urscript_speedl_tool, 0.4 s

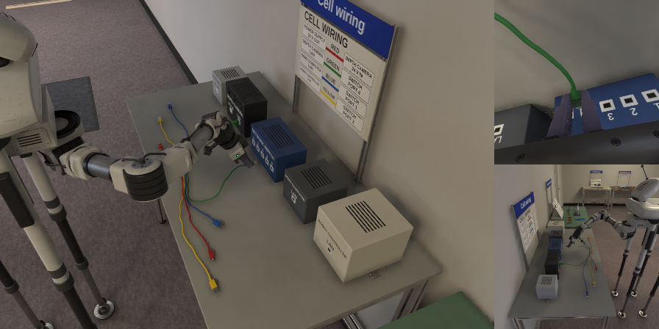R 1 928 1080, 48 86 15, -32 1 95, 14. Base. Camera 999, 0 66 76, 100 0 0

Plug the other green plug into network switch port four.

speedl(in_tool([-0.019, 0.021, 0.051, -0.08, -0.01, -0.15]), a=5)
rq_move(255)
set_base([0.000, 0.000, 0.000])
